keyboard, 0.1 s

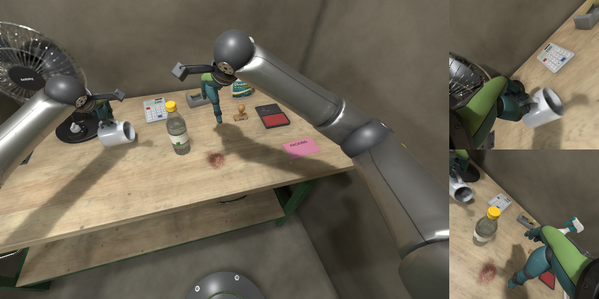R -36 353 447, 0 100 0, -37 0 93, 96, tips 15 -12 123, 21 106 124, 4 106 125, -13 107 122, -28 104 102. L -400 443 479, -15 99 1, 25 5 -97, 0, tips 15 -40 124, 24 -50 125, 6 -53 124, -10 -40 64, -21 -39 57. Camera 565, 0 78 63, 100 0 0

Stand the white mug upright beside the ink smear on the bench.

L> r6 index 0 1 0 ring 0 0 -1
